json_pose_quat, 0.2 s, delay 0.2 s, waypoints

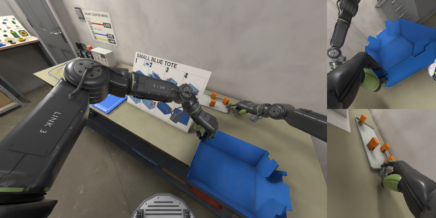R 556 -433 3, 22 0 -98, 91 35 21, 0, tips 33 78 94, 28 110 121, 5 40 64, -10 38 59, -22 37 55. L 356 -180 74, -10 -14 -98, 52 84 -17, 0, tips 16 -30 124, 21 -45 123, 5 -45 124, -12 -46 121, -27 -48 109. Base. Head 0 46. Camera 103 -3 520, 70 0 -72, 0 -100 0
{"right": {"position": [0.556, -0.433, 0.003], "rotation": [0.090, 0.567, 0.816, 0.064], "gripper": 0.000, "thumb": [0.033, 0.078, 0.094], "index": [0.028, 0.110, 0.121], "middle": [0.005, 0.040, 0.064], "ring": [-0.010, 0.038, 0.059], "little": [-0.022, 0.037, 0.055]}, "left": {"position": [0.356, -0.180, 0.074], "rotation": [0.031, -0.272, -0.958, 0.081], "gripper": 0.000, "thumb": [0.016, -0.030, 0.124], "index": [0.021, -0.045, 0.123], "middle": [0.005, -0.045, 0.124], "ring": [-0.012, -0.046, 0.121], "little": [-0.027, -0.048, 0.109]}, "base": [0.000, 0.000, 0.000], "head": [-0.001, 0.800]}

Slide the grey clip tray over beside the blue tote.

{"right": {"position": [0.500, -0.479, 0.003], "rotation": [0.087, 0.592, 0.799, 0.059], "thumb": [0.032, 0.078, 0.094], "index": [0.028, 0.108, 0.122], "middle": [0.005, 0.041, 0.064], "little": [-0.022, 0.037, 0.054]}, "left": {"position": [0.357, -0.180, 0.074], "rotation": [0.031, -0.272, -0.958, 0.082], "thumb": [0.019, -0.058, 0.113], "index": [0.018, -0.026, 0.112], "middle": [0.005, -0.036, 0.119], "ring": [-0.012, -0.043, 0.119], "little": [-0.027, -0.049, 0.109]}}
